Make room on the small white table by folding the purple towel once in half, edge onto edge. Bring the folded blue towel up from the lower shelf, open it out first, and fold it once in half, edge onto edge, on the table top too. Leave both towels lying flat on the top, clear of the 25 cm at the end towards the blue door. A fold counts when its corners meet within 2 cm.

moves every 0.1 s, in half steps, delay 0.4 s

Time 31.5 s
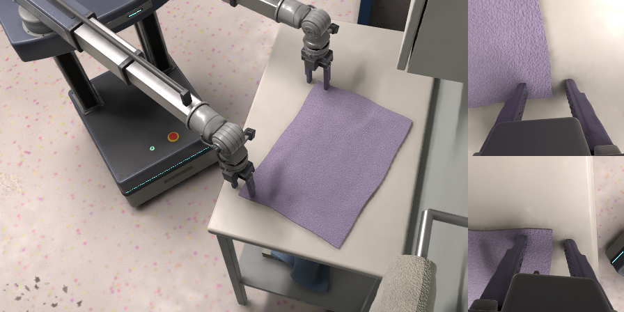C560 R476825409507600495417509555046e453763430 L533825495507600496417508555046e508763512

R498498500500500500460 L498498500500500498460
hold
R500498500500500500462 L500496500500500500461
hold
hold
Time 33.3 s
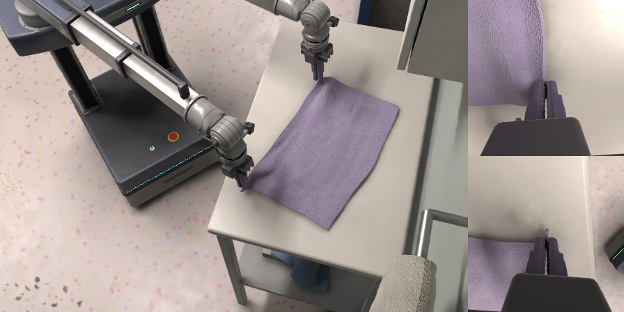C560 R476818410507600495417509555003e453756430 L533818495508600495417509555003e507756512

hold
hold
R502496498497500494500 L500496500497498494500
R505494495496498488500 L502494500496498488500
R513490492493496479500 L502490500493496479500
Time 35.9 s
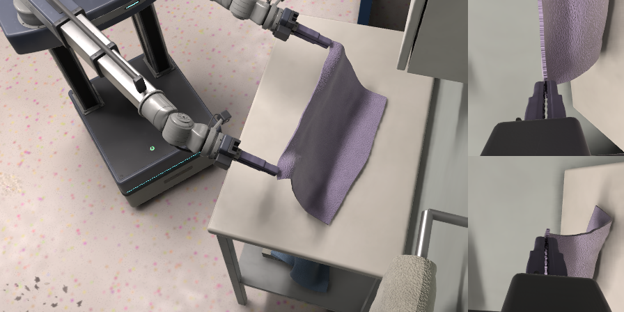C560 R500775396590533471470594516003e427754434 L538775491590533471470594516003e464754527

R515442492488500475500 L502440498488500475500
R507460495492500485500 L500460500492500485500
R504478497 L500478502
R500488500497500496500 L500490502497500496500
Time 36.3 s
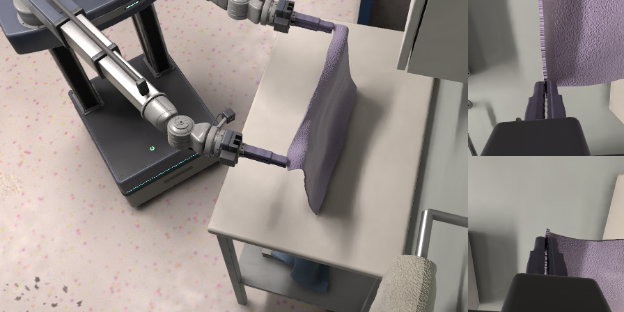C560 R506757393595505469496600503003e430754431 L539757490595505469496600503003e462754527

hold
L498496500
hold
hold
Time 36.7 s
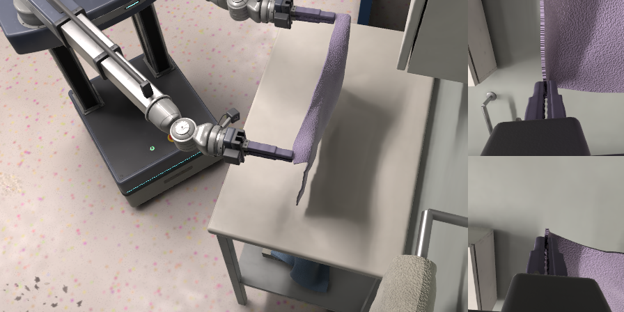C560 R508751392595495470505600498003e432754430 L539751490595495469505600498003e462754527

hold
hold
R498496500500500498500
hold
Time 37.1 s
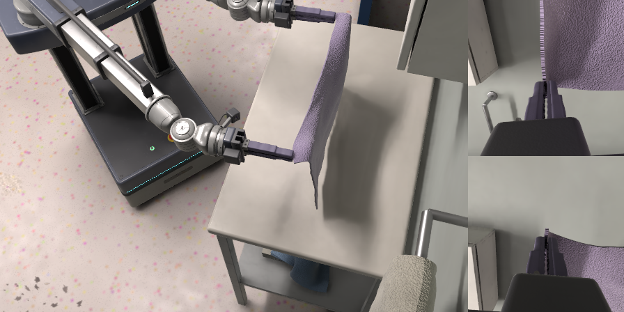C560 R508751392595495469505600498003e432754430 L539751489595494469505600498003e462754527

hold
hold
R500498500 L502498500
R514506496502500502500 L514506496503500504500
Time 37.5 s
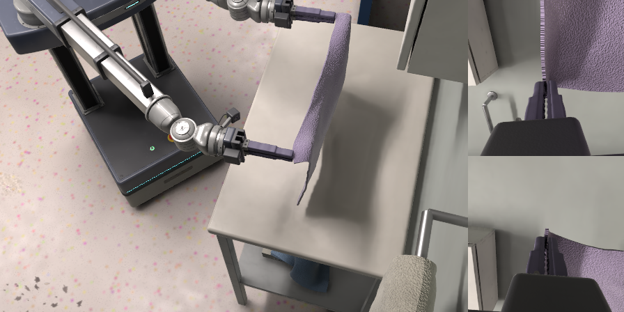C560 R508751392595494470505600498003e432754430 L539751489595494469505600498003e462754527

R531516491503500508500 L531516491503500508500
R554530484504500514500 L554530484504500514500
R569542477505500519500 L569540477507500517500
R577548476507500521500 L577548474507500521500
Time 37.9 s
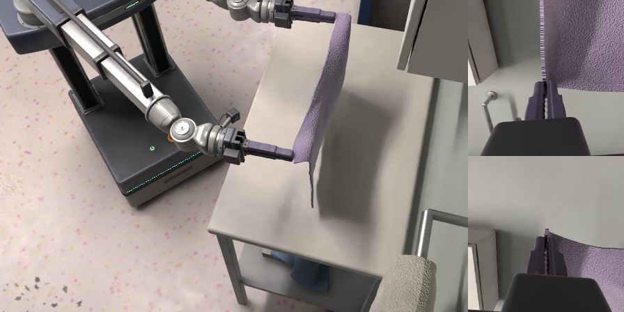C560 R508751392595494470505600498003e432754430 L539751489595495469505600498003e462754527

R577550476508500523500 L577550476508500523500
R575552477508500523500 L575552477508500523500
R573552475508500523500 L573552477508498523500
R567550478508502523500 L568548480508498523500
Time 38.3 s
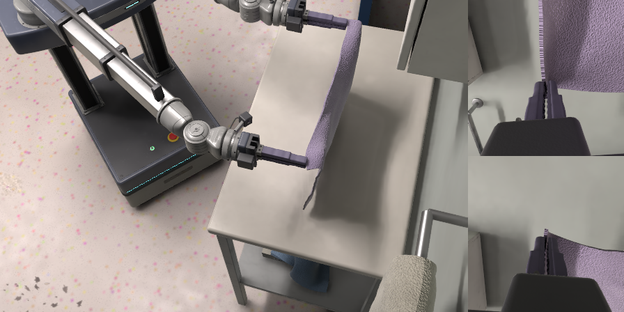C560 R517756389595503470497600501003e440754426 L549756487595503469497600501003e471754523

R558544481507502519500 L558544481507500521500
R541530488504500516500 L541530488504500516500
R525518492503500510500 L525518492503500510500
R510508497 L510508497
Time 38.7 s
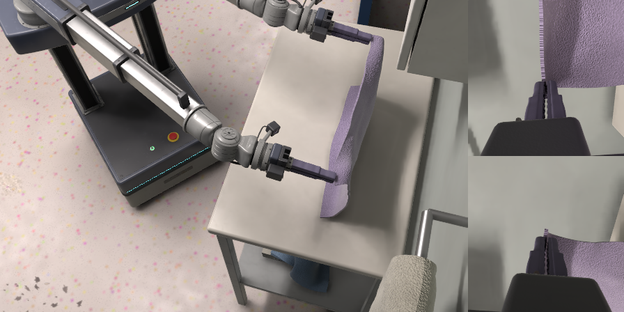C560 R534767384593521470480598507003e460754419 L566767481593521470480598506003e490754515

R502500500500500502500
hold
hold
hold
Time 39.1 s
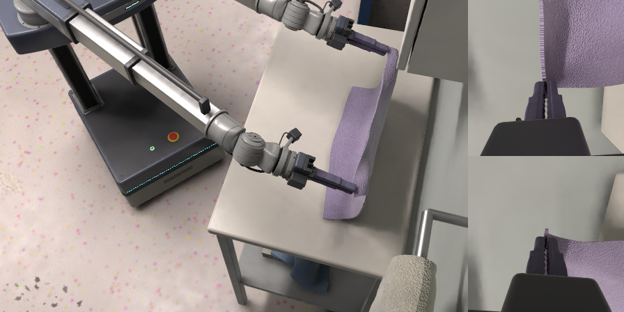C560 R542773381591530471471595510003e467754416 L574773478591530471471595510003e497754512

hold
hold
R496504501e500506500 L498502500e500506502
R498516500e500520500 L498516500e500520502
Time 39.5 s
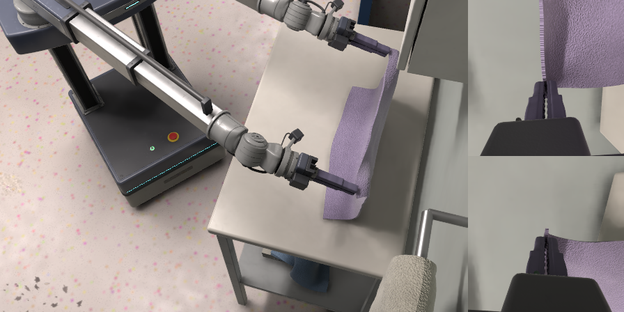C560 R542773381591531471471595509003e467754416 L574774479591531471471595510003e497754512

R498534500e500536500 L498534500e502536502
R498550500e502546500 L498550502e502546500
R498562500e502550500 L498562502e504550499
R498560500e502550500 L498560502e504550499
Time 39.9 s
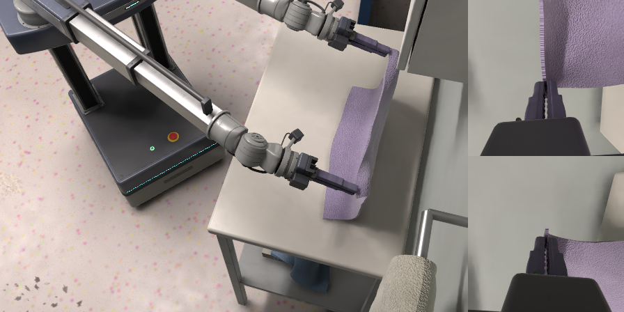C560 R542774381591531471471595509003e467755416 L574774478591531471471595510003e497755512

R498556500e502550500 L498556500e502550500
R498552502e500550500 L498552500e502550500
R498548502e500550500 L498548500e500550500
R498536500e498548500 L498538500e498548502
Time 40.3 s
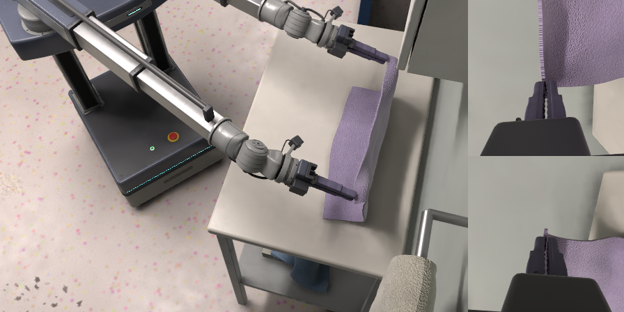C560 R542783381590532471470595510003e467762416 L574782479590532471470595510003e497762512

R498520500 L498520500
hold
hold
hold
